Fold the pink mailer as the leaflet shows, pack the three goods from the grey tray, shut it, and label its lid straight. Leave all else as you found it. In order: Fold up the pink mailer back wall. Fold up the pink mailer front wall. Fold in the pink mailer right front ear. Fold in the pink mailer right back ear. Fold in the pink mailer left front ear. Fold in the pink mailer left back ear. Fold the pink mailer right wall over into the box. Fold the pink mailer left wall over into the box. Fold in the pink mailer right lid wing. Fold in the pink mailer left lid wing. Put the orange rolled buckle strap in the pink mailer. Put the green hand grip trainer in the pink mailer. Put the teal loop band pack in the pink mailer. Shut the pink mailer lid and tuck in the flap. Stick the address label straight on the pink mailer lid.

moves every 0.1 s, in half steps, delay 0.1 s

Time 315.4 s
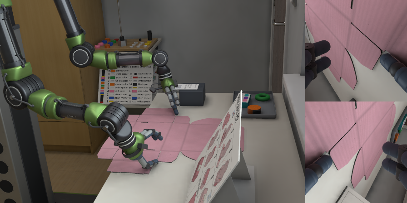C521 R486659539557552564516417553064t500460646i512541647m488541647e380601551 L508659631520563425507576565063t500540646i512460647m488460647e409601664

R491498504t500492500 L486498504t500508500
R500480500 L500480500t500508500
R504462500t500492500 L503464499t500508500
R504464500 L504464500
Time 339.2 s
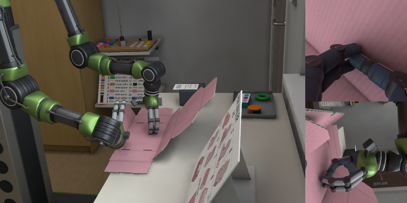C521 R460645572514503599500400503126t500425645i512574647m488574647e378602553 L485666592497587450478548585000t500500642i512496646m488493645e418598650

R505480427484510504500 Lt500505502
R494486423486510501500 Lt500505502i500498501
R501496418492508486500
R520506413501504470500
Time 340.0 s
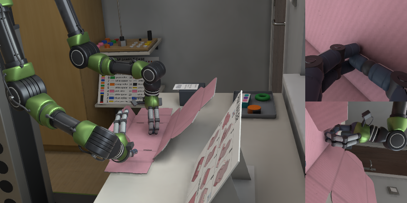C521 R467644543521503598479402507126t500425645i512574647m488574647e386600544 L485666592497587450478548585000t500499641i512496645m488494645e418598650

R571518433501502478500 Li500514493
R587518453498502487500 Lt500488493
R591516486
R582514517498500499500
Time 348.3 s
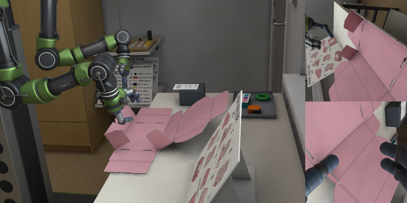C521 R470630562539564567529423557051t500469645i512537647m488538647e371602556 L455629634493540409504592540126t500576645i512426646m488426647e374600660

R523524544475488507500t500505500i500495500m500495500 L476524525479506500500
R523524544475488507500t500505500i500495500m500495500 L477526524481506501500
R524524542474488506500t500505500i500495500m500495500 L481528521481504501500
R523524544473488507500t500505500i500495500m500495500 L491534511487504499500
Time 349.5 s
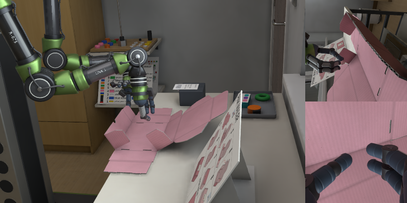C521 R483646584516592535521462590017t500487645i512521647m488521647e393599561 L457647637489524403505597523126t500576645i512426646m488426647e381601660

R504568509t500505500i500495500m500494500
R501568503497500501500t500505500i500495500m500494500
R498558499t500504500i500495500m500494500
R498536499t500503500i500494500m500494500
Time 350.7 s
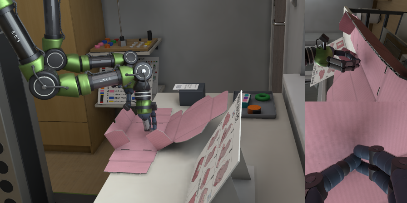C521 R484661586514594531520466592000t500498644i512505645m488504646e396598563 L457647637489524403505597523126t500576645i512426646m488426647e381601660

Rt500506497i500496498m500494497
Rt500498501i500501501m500501500
hold
Rt500499500i500501500
hold
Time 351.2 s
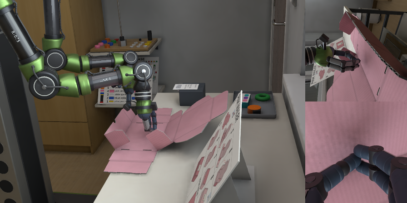C521 R484661586515594531520466592000t500497644i512506646m488505646e396598563 L457647637489524403505597523126t500576645i512426646m488426647e382601660

R497502501
R496518502
R496534502502500501500i500499500 L499500502
R496540502
R497534501 L504498500
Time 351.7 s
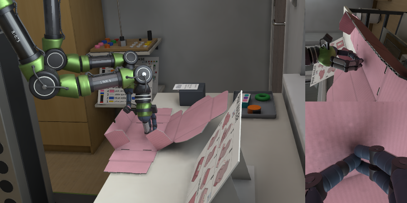C521 R484665586514594532520466592000t500497644i512506646m488505646e396598563 L457647637489524403505597523126t500576645i512426646m488426647e382601660

R497522501 L523490497497502501500
Rt500507497i500492497m500492497 L545484494495506501500
Rt500514492i500486494m500485493 L559476486492508502500
Rt500517490i500483492m500483491 L560472479491510504500
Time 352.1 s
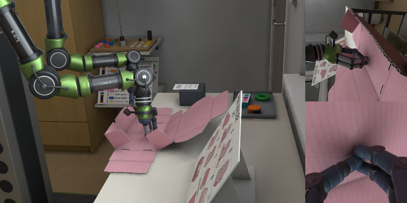C521 R484666587514593533520465591000t500500642i512506645m488505646e397598563 L462646636487522403505598521126t500576645i512426646m488426647e386601661

Ri500484493m500484492 L551470467490512506500t500499501
Rt500515491i500485494 L544470456488512505500
L530476444488512505500
L520484438486512504500
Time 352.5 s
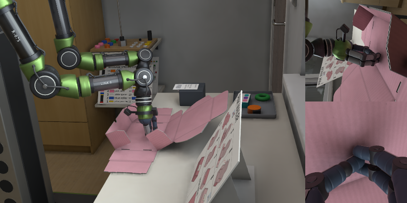C521 R484666587514593533520465591000t500502641i512505644m488503645e397598563 L470641630480515403503599515126t500577645i512426646m488426647e397602665

L505496436486510504500t500498501
L495504437487508502500t500497501
L480514442489506503500
Rt500509496i500490497m500489496 L472522449489506503500
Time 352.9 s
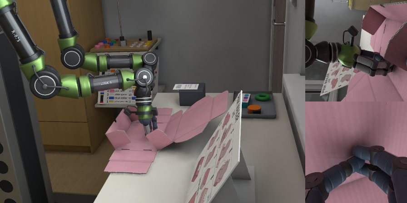C521 R484666587514593533520465591000t500502641i512505644m488504645e397598563 L471640619473507404501600507126t500575646i512426646m488426647e402602665

Rt500502499i500495500m500495499 L463526460489506503500
Rt500496502i500500502m500500501 L461528471490504501500
Rt500496502i500501502m500501501 L463526483490504501500
R495518497t500501499i500497500m500497499 L470524492t500501500
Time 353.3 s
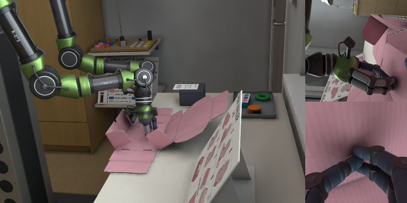C521 R484666587514593533520465591000t500500642i512506645m488504646e397598563 L465644612470500405500600500126t500573646i512426646m488426647e400602664

Rt500509495i500490497m500490496 Lt500501499
Rt500516490i500485493m500484492 L498502499t500502499
L520488505504498500500
Ri500484493 L541476512509496501500t500504498
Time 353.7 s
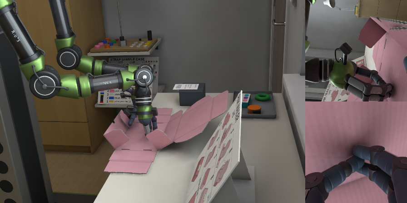C521 R484666587514593533520465591000t500503641i512505644m488504645e397598563 L463646612469498405500600498126t500574646i512426646m488426647e399602664

Rt500513492i500485494 L552470530513494498500t500503499
L549472547515492497500
L535478564516490496500t500501500
L528486572516490493500t500499501
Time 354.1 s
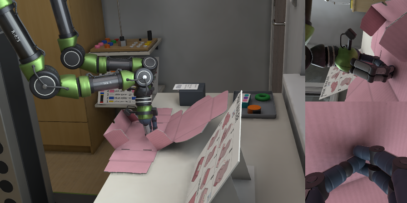C521 R484666587514593533520465591000t500503641i512505644m488504645e397598563 L471642618473506404501600506126t500577645i512426646m488426647e402602665

Rt500510494i500488496m500488494 L545496565513494482500
Rt500504498i500493498m500492497 L573508554508498470500
Rt500498501i500498501m500498500 L596514546506502462500t500499500
Rt500494503i500501502m500501501 L602518543507502460500
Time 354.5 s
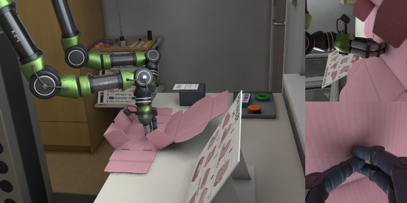C521 R484666587514593533520465591000t500501642i512506644m488504645e397598563 L483642630478516404517598513126t500575646i512426646m488426647e409601667

Rt500495502 L605520538510500462500
Rt500501499i500497500m500497499 L608522525516500465500
Rt500509495i500490497m500490496 L611522504521500475500
Rt500516490i500485493m500484492 L608520481523500483500
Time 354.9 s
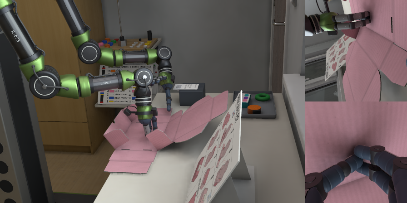C521 R484666587514593533520465591000t500500642i512506644m488504645e397598563 L503646635482528406537591520126t500575646i512426646m488426647e423598669

Rt500515491i500485494 L585516461513500494500
L554510450496500500500
R495516497497500501500t500513493i500485495 L520504449482498503500
L501500459479498504500
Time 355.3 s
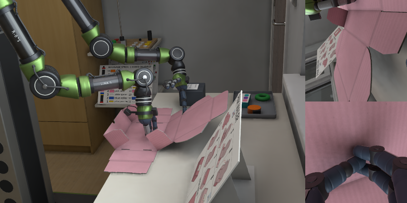C521 R484666587514593533520465591000t500503640i512505644m488504645e397598563 L514649629482531407539589522126t500575646i512426646m488426647e434594669

L493500475485498503500
Ri500485494 L495500488
Rt500507496i500490497m500490496
Rt500501499i500495499m500495498
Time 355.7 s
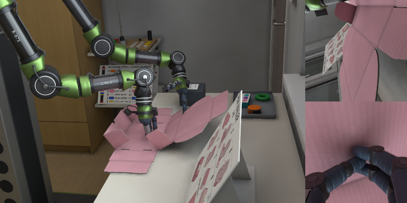C521 R484666587514593533520465591000t500503641i512505644m488503645e397598563 L514649625482522404537592514126t500575646i512426646m488426647e435593668

Rt500495502i500501502m500500501 L498498499
Rt500494502i500501502m500501501 L492496502
R495518497i500501502m500501501 L466486511496502500500
R495518497i500501502m500501501 L442478520490502501500
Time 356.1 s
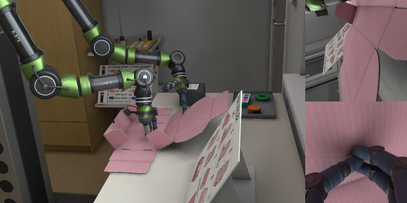C521 R484666587514593533520465591000t500500642i512506644m488504645e397598563 L513648625482522404537592514126t500575646i512426646m488426647e435593668

Rt500505498i500494499m500494498 L445474519484498507500
Rt500513493i500488495m500488494 L461474515480494511500
Rt500515491i500485494m500485493 L479474509478492515500
Rm500485493 L482474503477492519500
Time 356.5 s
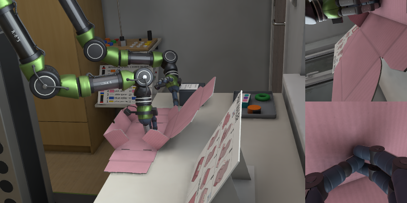C521 R484666587514593533520465591000t500502641i512505644m488504645e397598563 L504644628483512402533594506126t500575645i512426646m488426647e426597669

L477470491478490526500
Rt500512493 L474468478480486535500
Rt500513493m500485493 L473470459488484537500
L475478444495486536500
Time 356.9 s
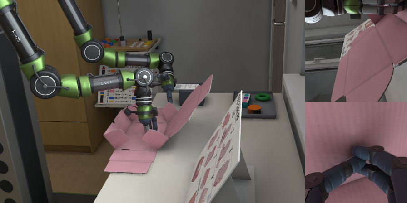C521 R484666587514593533520465591000t500503640i512505644m488503645e397598563 L500637626492496400514599495126t500576645i512426646m488426647e421598668

Rt500509495i500488496m500488495 L479492432499492530500t500498501
Rt500503498i500493498m500493497 L483504430500496521500
Rt500497501i500498501m500498500 L489516431498500511500
Rt500493503i500501502m500501501 L494526439
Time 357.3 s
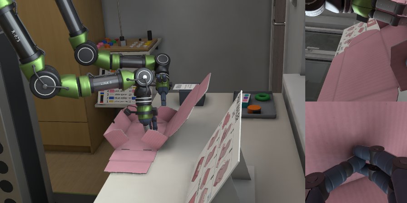C521 R484666587514593533520465591000t500502641i512505644m488504645e397598563 L497637616496496400500600496126t500575646i512426646m488426647e417599666

Ri500502502m500502501 L500536447
Rt500495502 L504538456
L510538467
L511532476
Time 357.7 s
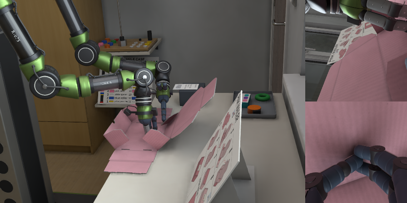C521 R484666587514593533520465591000t500500642i512506645m488505645e397598563 L498643606495495400499600495126t500574646i512426646m488426647e420599664

Rt500504498i500494499m500494498 Lt500501500
Rt500512493i500488495m500488494 L500502500t500502499
Rt500515491i500485494m500485493 L489480515
Rm500485493 L481464533t500503498
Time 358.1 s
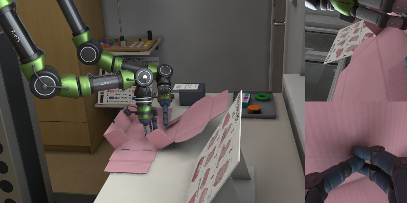C521 R484666587514593533520465591000t500502640i512505644m488504645e397598563 L498645605496495400499600495126t500573646i512426646m488426647e422598663

Rt500512493 L483454553t500502499
L488458569501500498500t500502499
L501472579501502491500
Rt500512493i500485494m500485493 L508486583500504484500t500500501
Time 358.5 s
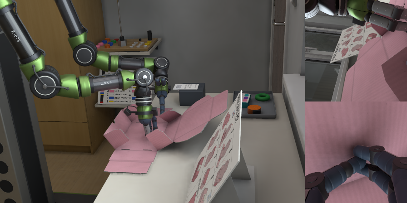C521 R484666587514593533520465591000t500503640i512505644m488504645e397598563 L496638617496496400501600496126t500576645i512426646m488426647e416600666

Rt500506497i500490497m500490496 L508490574500504484500t500499501
Rt500500501i500495500m500495499 L501488565
Rt500494503i500500502m500500501 L494474566t500499500
Rt500494503i500501502m500501501 L491464568
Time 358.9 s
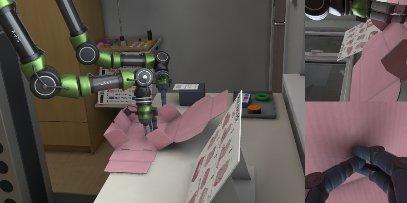C521 R484666587514593533520465591000t500502641i512506644m488504645e397598563 L497636628494496400508600496126t500575646i512426646m488426647e417599668

Ri500501502m500501501 L492470551
Rt500495502
Rm500501501
Ri500501502
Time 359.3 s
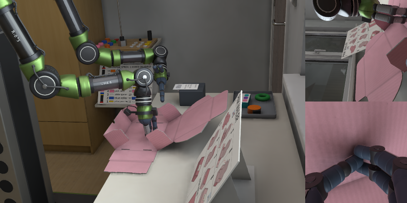C521 R484666587514593533520465591000t500500642i512506645m488505646e397598563 L496632636494496400508600496126t500575646i512426646m488426647e416599670

Rm500502501
hold
Ri500502502
Rt500495501 L502500497
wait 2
Rt500495502
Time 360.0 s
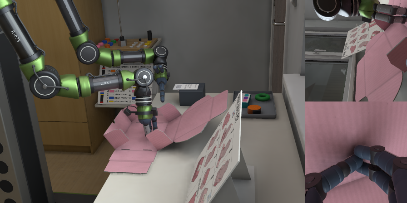C521 R484666587514593533520465591000t500499641i512506645m488505646e397598563 L496632636494496400508600496126t500575646i512426646m488426647e417599670

Rm500502501
Rt500505498i500495499m500495498
Rt500513493i500488495m500488494 Lt500499500i500501500m500501500
Rt500516491i500485494m500486493 L498498499499496506500t500491500i500510500m500509500
Rt500514492m500486493 L497498501495490516500t500488500i500512500m500512500
L496496500495486525500t500489500i500512500m500510500
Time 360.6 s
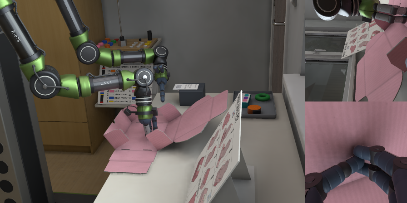C521 R484666587514593533520465591000t500502640i512505644m488504645e397598563 L496632636494496400507600495126t500573646i512429647m488429647e417599670

Rm500486494 L496496500495484529500t500489499i500511499m500510499
Rt500512494 L494494499494482531500t500489500i500511500m500510500
L493494500494482531500t500489500i500512500m500510500
Rt500509495i500488496m500488495 L495494501493482528500t500488500i500513500m500511500
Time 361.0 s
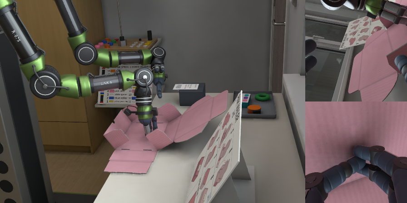C521 R484666587514593533520465591000t500503640i512505644m488504645e397598563 L496631636507492401489599491093t500556646i512446646m488444647e413600669

Rt500504498i500493498m500493497 L495496501495484529500t500489500i500512500m500511500
Rt500497502i500498501m500498500 L495496501495484529500t500489500i500512500m500511500
Rt500494503i500501502m500501501 L496494500495486525500t500488500i500512500m500511500
Rt500494502i500501502m500501501 L497496498495490516500t500488500i500512500m500511500
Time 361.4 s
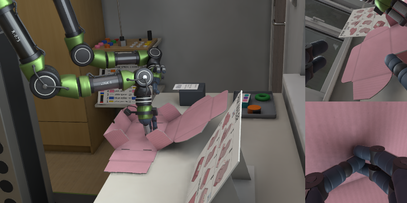C521 R484666587514593533520465591000t500502641i512506644m488504645e397598563 L495630637517491402474596487070t500545646i512458647m488455647e410601669

Rm500501501 L498498499t500488500i500512500m500512500
Rt500501500i500497500m500497499 Lt500488500i500512500m500512500
R500500500500500500500t500509496i500490497m500490496 Lt500488500i500510500m500513500
Rt500516491i500485494m500485493 Lt500494500i500505500m500506500
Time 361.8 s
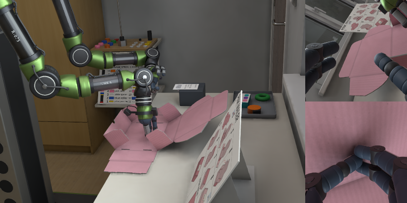C521 R484666587514593533520465591000t500499642i512506644m488505645e397598563 L495630637522490403468593483043t500531646i512472647m488468647e408601668

Rm500485492 L499498497t500496500i500503500m500506500
Lt500497499i500502500m500503499
Ri500486494m500486493 Lt500496499i500503500m500504499
Rt500513493m500486493 Lt500499500i500501500
